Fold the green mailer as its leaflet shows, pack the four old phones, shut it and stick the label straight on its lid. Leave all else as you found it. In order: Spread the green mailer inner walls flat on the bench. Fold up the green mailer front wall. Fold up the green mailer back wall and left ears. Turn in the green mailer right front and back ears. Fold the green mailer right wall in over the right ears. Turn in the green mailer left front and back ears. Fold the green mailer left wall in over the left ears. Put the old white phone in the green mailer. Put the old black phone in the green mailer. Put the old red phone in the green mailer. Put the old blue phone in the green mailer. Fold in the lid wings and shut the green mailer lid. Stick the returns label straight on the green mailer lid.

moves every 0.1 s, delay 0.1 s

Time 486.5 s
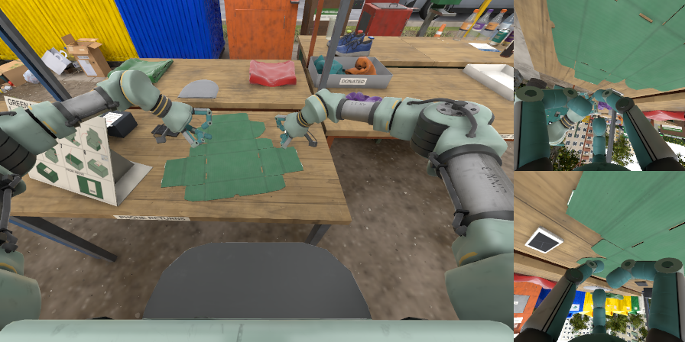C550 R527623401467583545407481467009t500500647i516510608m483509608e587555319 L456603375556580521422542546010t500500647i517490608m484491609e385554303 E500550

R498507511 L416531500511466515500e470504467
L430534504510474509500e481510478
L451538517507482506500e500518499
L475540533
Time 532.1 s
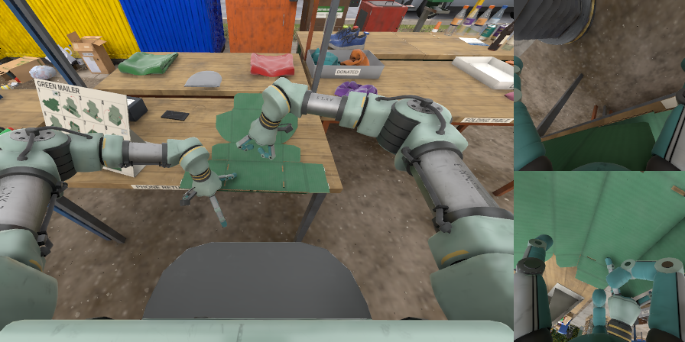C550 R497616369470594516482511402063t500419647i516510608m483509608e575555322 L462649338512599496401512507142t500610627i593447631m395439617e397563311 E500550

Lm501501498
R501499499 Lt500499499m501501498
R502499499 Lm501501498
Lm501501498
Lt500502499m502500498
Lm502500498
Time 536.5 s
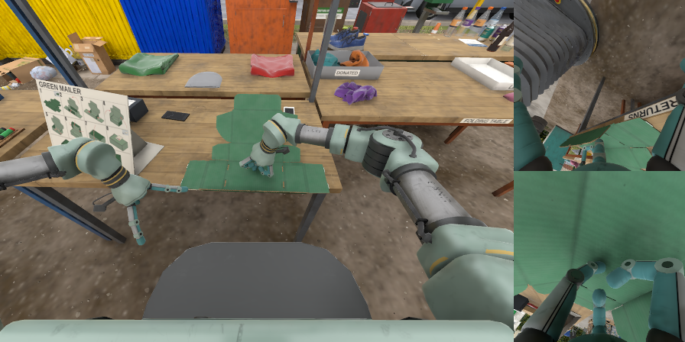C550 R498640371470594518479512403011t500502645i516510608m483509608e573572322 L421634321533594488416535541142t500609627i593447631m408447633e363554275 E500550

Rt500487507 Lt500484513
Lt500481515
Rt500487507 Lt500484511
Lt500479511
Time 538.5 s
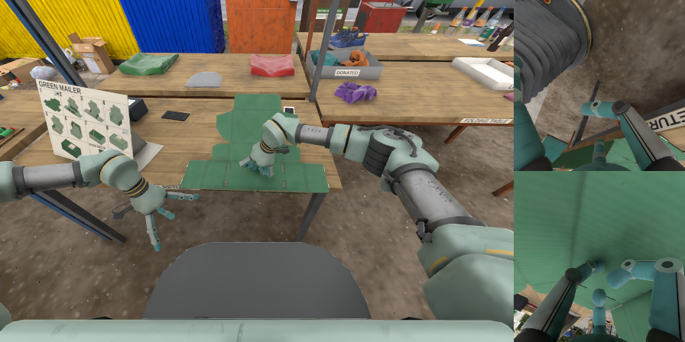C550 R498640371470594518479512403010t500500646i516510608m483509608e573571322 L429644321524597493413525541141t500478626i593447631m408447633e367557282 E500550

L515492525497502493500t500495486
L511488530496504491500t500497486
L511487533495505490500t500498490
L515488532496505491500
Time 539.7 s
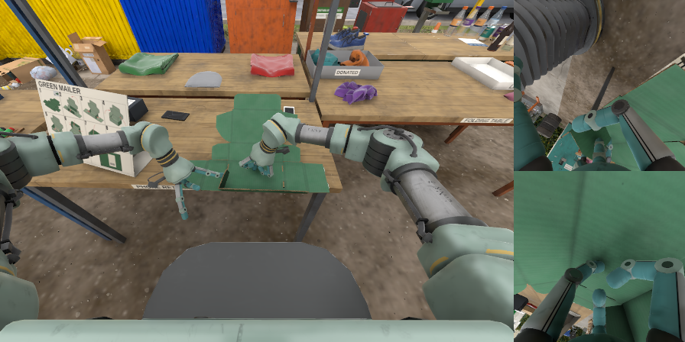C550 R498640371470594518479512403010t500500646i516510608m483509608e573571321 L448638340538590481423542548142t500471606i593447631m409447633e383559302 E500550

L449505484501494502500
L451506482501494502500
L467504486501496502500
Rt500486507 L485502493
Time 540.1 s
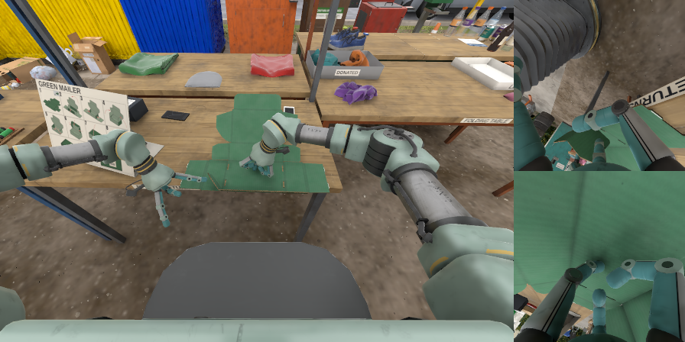C550 R498640371470594518479512403009t500500646i516510608m483509608e573571322 L432640335538591485419541543142t500471606i593447631m408447633e374559292 E500550

hold
hold
hold
L500500521500497501500
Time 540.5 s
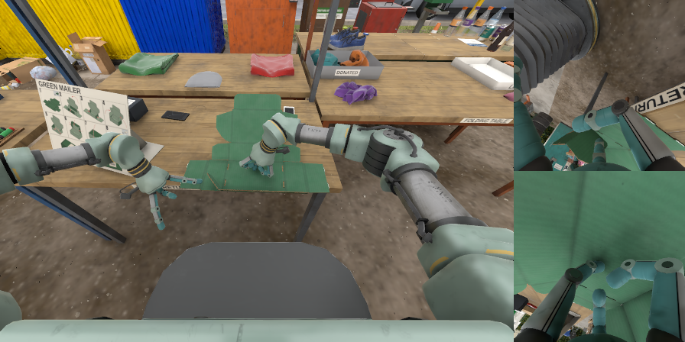C550 R498640371470594518479512403010t500501646i516510608m483509608e573571322 L429640334537592485419540543142t500471606i593447631m408447633e372559289 E500550

L499501542501494502500
L499502558501493503500e531502537
L498503560501493503500
L498502561501493503500
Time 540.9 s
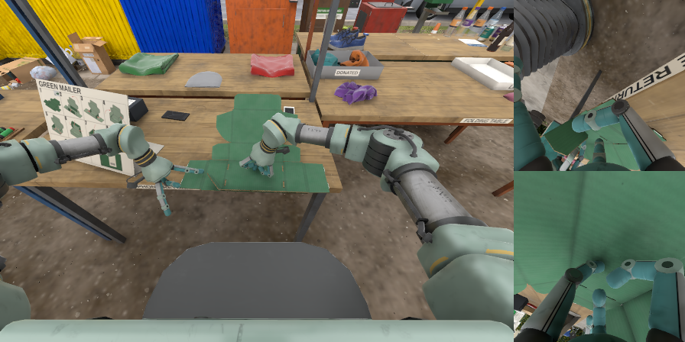C550 R498640371470594518479512403010t500501646i516510608m483509608e573571322 L429641348536593488415538538142t500471606i593447631m408447633e377559296 E500550

L498503559502492503500
L500503558502492504500
L502504555501493506500
L512508545498494510500
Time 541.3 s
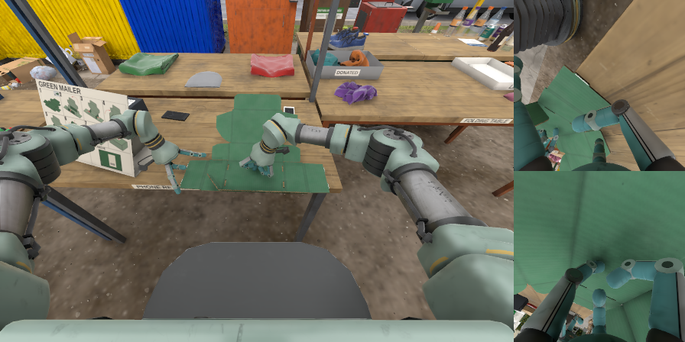C550 R498640371470594518479512403010t500501646i516510608m483509608e573571322 L428642369533594492411534530142t500471606i593447631m408447633e391562308 E500550

L522512532496495514500
L527508515499498511500
L523500500503501503500
L514490488504506492500
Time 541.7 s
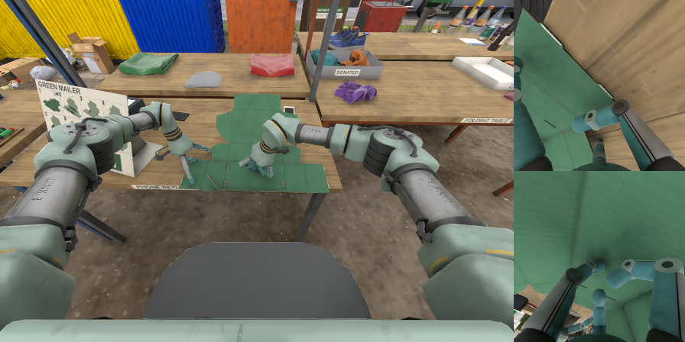C550 R498640370470594518479512403010t500501646i516510608m483509608e573571321 L435646380522597491406523525142t500471606i593447631m408447633e412565319 E500550

L509483481501511484500
L514480478499512483500
L520479478497510487500
L527482481498506492500
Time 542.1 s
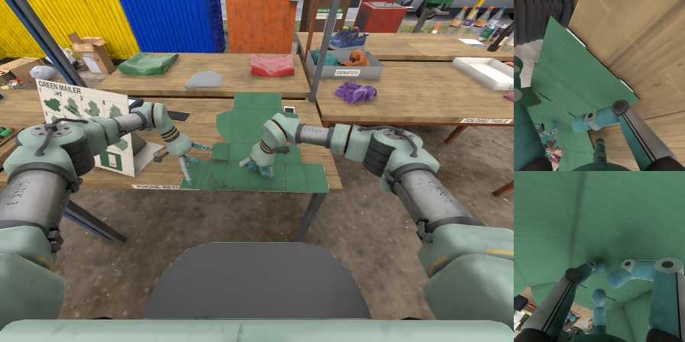C550 R498640371470594518479512403010t500501646i516510608m483509608e574571321 L440640374536593489414538535142t500471606i593447631m408448633e404563316 E500550

L531485484
L534491489499502499500
L533496494500502500500
L512502501500501500500
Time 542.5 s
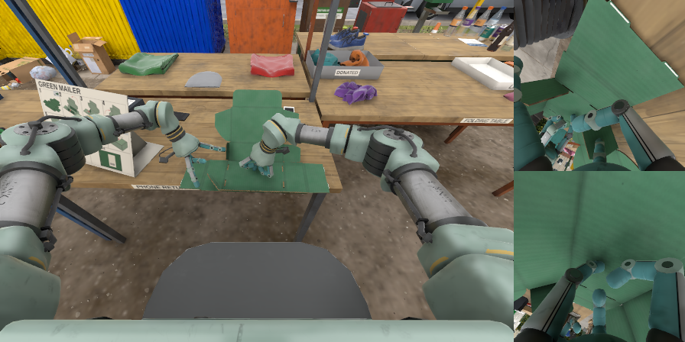C550 R498640371470594518479512403010t500501646i516510608m483509608e573571322 L452636368540591486418542538142t500471606i593447631m408448634e402561315 E500550

L487508507
L471514515501499505500
L474520521501499510500
L491523523500496515500
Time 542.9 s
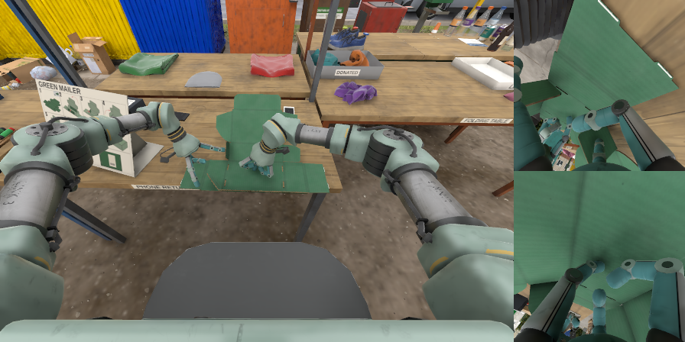C550 R498640371470594518479512403010t500501646i516510608m483509608e573571322 L447639372537592487417540538142t500471606i593447631m408447633e403562316 E500550

L507523521499493516500
L520515512499493512500
L523505503500496504500
L519496492501498494500
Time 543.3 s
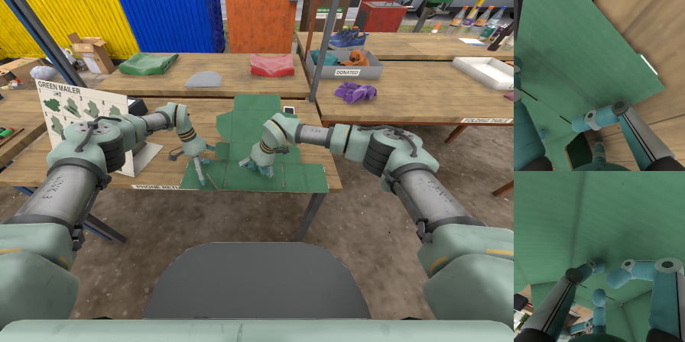C550 R498640371470594518479512403010t500501646i516510608m483509608e573571321 L449647378523597488409526532142t500471606i593447631m408447633e417565321 E500550

L513492485501499485500
L507493479503498481500
L507495477504497482500
L510496477505491487500
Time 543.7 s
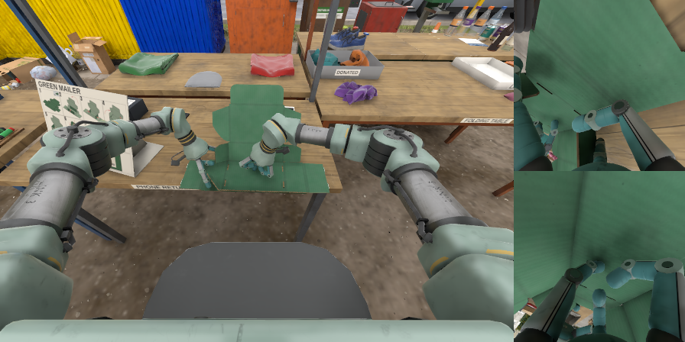C550 R498640371470594518479512403010t500501646i516510608m483509608e573571321 L454645373538592490413540530142t500471606i593447631m408450634e410566318 E500550

L514497479504485492500
L517495483501481494500
L518492487498481494500
L516488493494488489500
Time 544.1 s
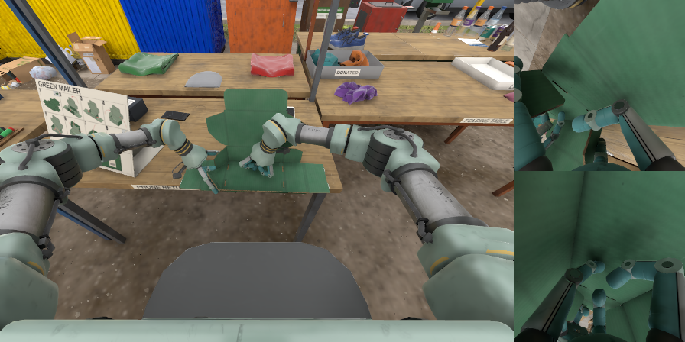C550 R498640371470594518479512403010t500501646i516510608m483509608e573571321 L458644367548588501413548515142t500471606i593447631m407451634e396568310 E500550

L513487498492495483500
L512493502493499477500i502493496m497495495
L512501502496500475500m498495495
L509506500498501481500i501495497m499496496
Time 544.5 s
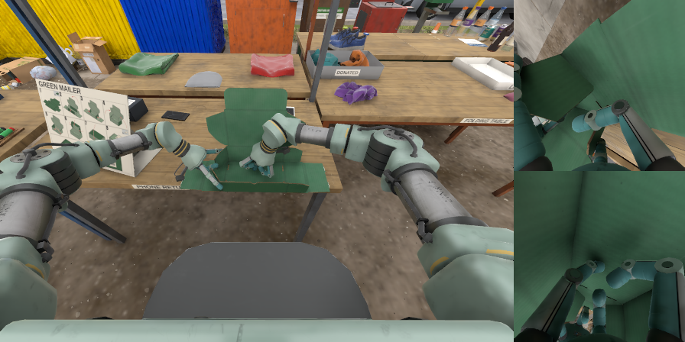C550 R498640371470594518479512403010t500501646i516510608m483509608e573571321 L462641366565576498424565503142t500471606i595448630m407451633e394572308 E500550

Li500497499
Li500498499m500497497
hold
L503499499500500500500
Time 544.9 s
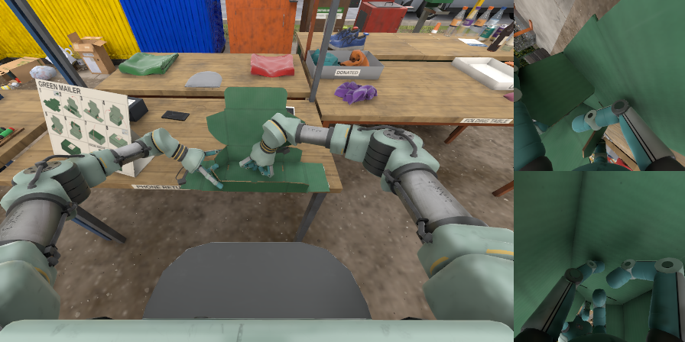C550 R498640371470594518479512403010t500500646i516510608m483509608e573571321 L464642366574567497433574503142t500471606i595446629m406450633e395579306 E500550

hold
hold
Rt500487507 L503499501
L503500502
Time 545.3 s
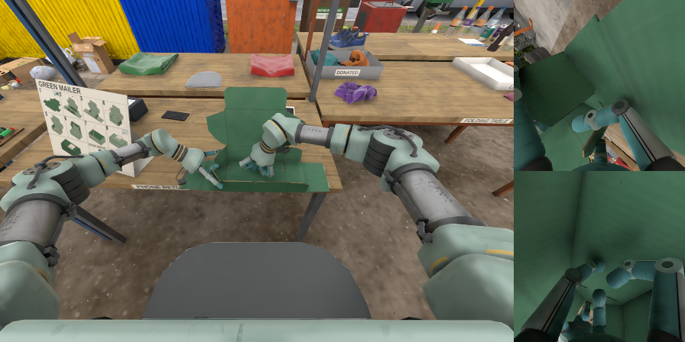C550 R498640371470594518479512403009t500500646i516510608m483509608e573571321 L464642366575567498434575502142t500471606i595446629m406450633e395579306 E500550

L503500502
Rt500487507 L503502501
L503504500
R500510497 L503506500
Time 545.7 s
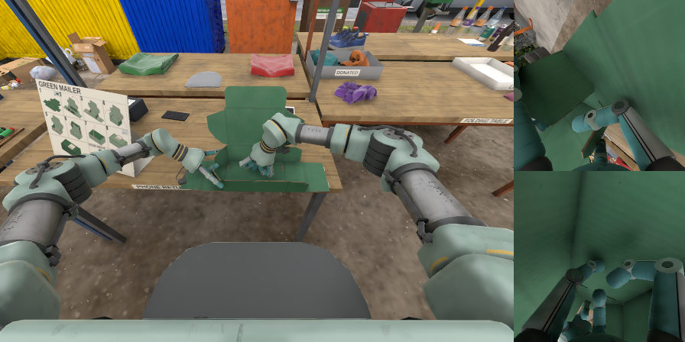C550 R498640371470594518479512403010t500500647i516510608m483509608e573571322 L464642367575566498434575502142t500471606i595446629m406450633e395579306 E500550

R500503497 L503506500500501501500
R500492497t500486506
R500472499t500486506 L502504499t500501503i499500501m503500502
R501452501 Lt500502507
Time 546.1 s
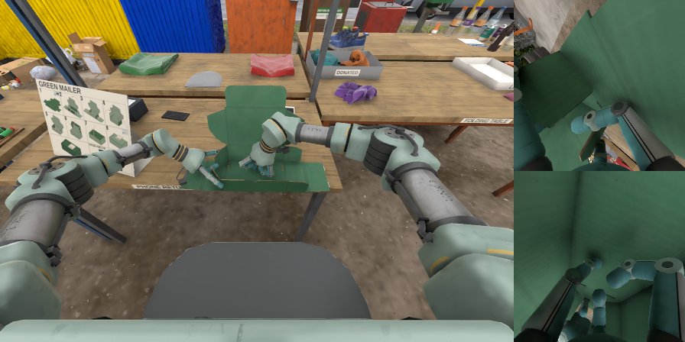C550 R498638370470594517479511403015t500491652i516510608m483509608e573570321 L464643367575566498434575502142t500470605i595446629m406449633e396580306 E500550

R506437499499502501500t500506497 Lt500503508i498500501
R515438497497504501500t500513494 L502503497t500504509i496501502m500498499
R532451497494508502500t500512494 Lt500505509i497501503
R548467497492512503500 Li499499500
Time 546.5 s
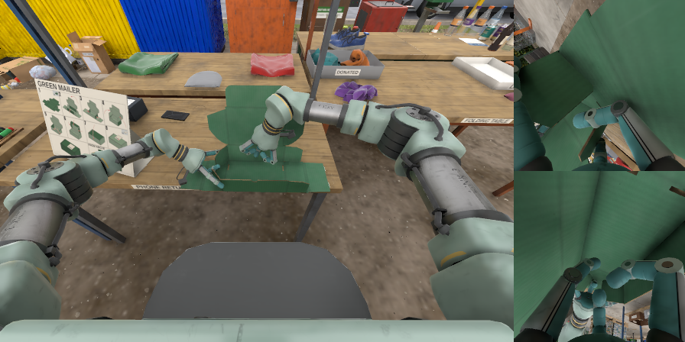C550 R501618370470594517476509403012t500496649i516510608m483509608e577559322 L464643367575567498433575502142t500472612i594447630m408450634e396580306 E500550

R560480497490516504500
R564485497489517504500
R565487497488517504500
R561488497489516504500
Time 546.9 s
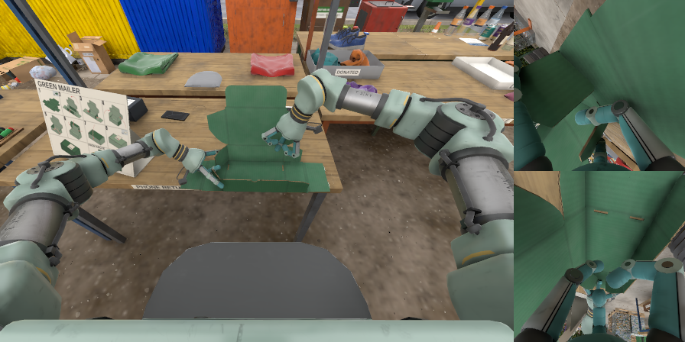C550 R521611369468594511458497409010t500500647i516510608m483509608e592554317 L464643367574567498433574503142t500473616i594446630m407451634e395579306 E500550

R543491498492511503500
hold
hold
hold
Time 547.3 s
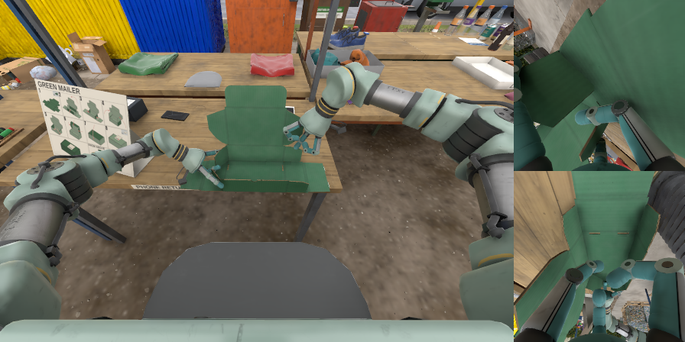C550 R535608368466594507447487416010t500500647i516510608m483509608e602553311 L463643367574567498433574503142t500473616i594447630m407451634e395580306 E500550

hold
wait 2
Rt500493501i495496502m506497502
Rm505497502
Ri494496502m495503506
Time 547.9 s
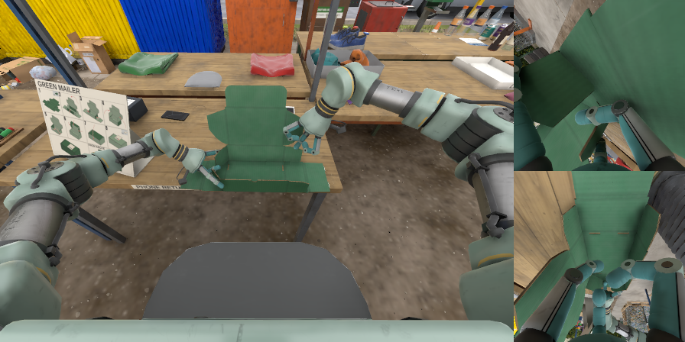C550 R535608368466594507447487416009t500498647i515509609m485509609e602553311 L464643367574567498433574503142t500473616i594447630m407451634e395579306 E500550

Rt500500499i494497502m493504507
Rt500502498i494497502m494504507
Rt500503498i494497501m497502505
Rt500503498i494497501m498501505
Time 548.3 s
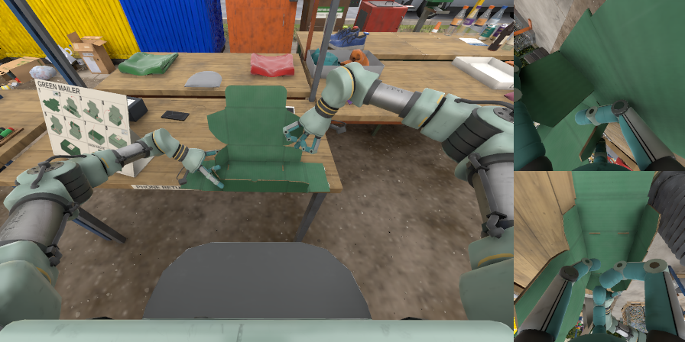C550 R535608368466594507447487416008t500495646i507504612m481511617e602553311 L464643367574567498433574503142t500473616i594447630m407451634e395579306 E500550

Rt500503498i494496501m498501505
Rt500502498i494496500m498501505
Rt500502498i494496498m498501505
Rt500502498i493496496m497501505
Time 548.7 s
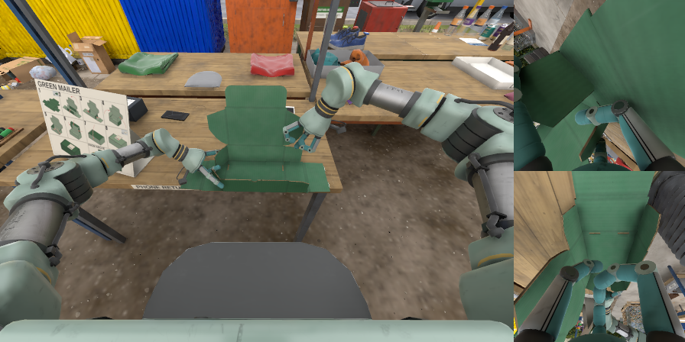C550 R535608368466594507447487416003t500498644i501500613m478513623e602553311 L464643367574567498433574503142t500473616i594447630m407451634e395579306 E500550

R501499499t500502498i493497495m497502504
Rt500502498i494497495m497502504
Rt500502498i494496494m497502504
Rt500502498i494496494m497502504
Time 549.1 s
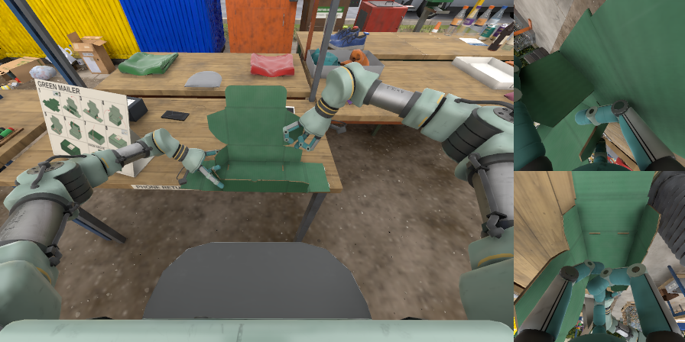C550 R535608368466594507447487416009t500500642i493496608m475515629e602553311 L464643367574567498433574503142t500473616i594447630m407451634e395579306 E500550

R507502499500501500500t500502498i494497494m497502504
R520507498500502499500t500502498i494497493m497502504
R532512497500503499500t500502497i495497493m497502504
R538514497501504499500i496498494m496502504
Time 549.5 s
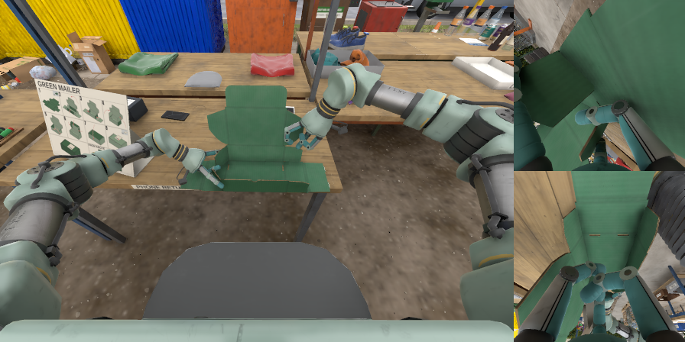C550 R537609368467594507446487417019t500503639i486492601m471517634e603554311 L464643367574567498433574503142t500473616i594447630m407451634e396579306 E500550

R539515497501504499500t500502497m496502504
R538515497501504498500t500502497m496502503
R538515497500503498500m496502503
R538514497500503498500m496502503
